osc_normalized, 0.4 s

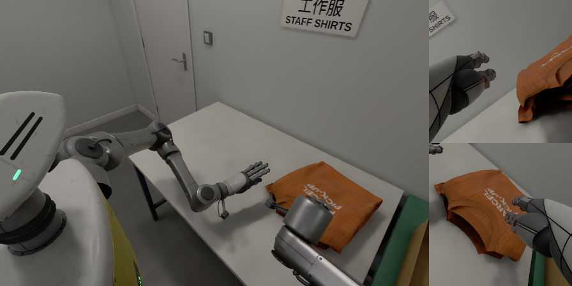R 581 -103 191, 1 0 -100, 97 26 1, 40, tips 30 104 101, 29 155 104, 5 166 110, -19 156 105. L 607 149 89, 66 0 -75, -75 -1 -66, 39, tips 30 -105 101, 29 -154 105, 5 -166 110, -19 -156 105. Base. Camera 193 -257 792, 39 67 -63, 86 -51 -2

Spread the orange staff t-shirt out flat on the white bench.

[0.000, 0.015, 0.004, 0.000, 0.000, 0.000, 0.24, 0.000, 0.000, 0.000, 0.000, 0.000, 0.000, 0.000, 0.000, 0.000, 0.000, 0.000, 0.000, 0.000, 0.003, 0.003, 0.000, 0.000, 0.000, 0.24, 0.000, 0.000, 0.000, 0.000, 0.000, 0.000, 0.000, 0.000, 0.000, 0.000, 0.000, 0.000, 0.000, 0.000, 0.000]
